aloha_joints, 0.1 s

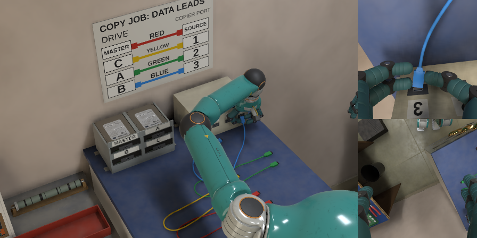R joints 162 73 -77 101 140 -115 -14, 335 -163 324, 0 0 -100, 0 100 0, 126, tips 0 -75 146, 12 74 147, -12 74 147. L joints 121 52 -83 74 -93 83 153, 670 157 31, 27 8 -96, -23 97 2, 14, tips 0 17 129, 12 -14 131, -12 -14 131. Torso joints 380. Base. Camera -853 406 1290, 78 -1 -63, -4 -100 -4
[2.119, 0.903, -1.446, 1.288, -1.624, 1.447, 2.666, 0.11, 0.000, 0.017, 0.129, 0.012, -0.014, 0.131, -0.012, -0.014, 0.131, 2.824, 1.268, -1.344, 1.755, 2.436, -2.012, -0.245, 1.00, 0.000, -0.075, 0.146, 0.012, 0.074, 0.147, -0.012, 0.074, 0.147, 0.380, 0.000, 0.000, 0.000]

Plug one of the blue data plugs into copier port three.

[2.114, 0.919, -1.448, 1.340, -1.644, 1.428, 2.720, 0.14, 0.000, 0.018, 0.129, 0.012, -0.015, 0.131, -0.012, -0.015, 0.130, 2.823, 1.268, -1.344, 1.754, 2.435, -2.012, -0.246, 1.00, 0.000, -0.075, 0.146, 0.012, 0.074, 0.147, -0.012, 0.074, 0.147, 0.380, 0.000, 0.000, 0.000]
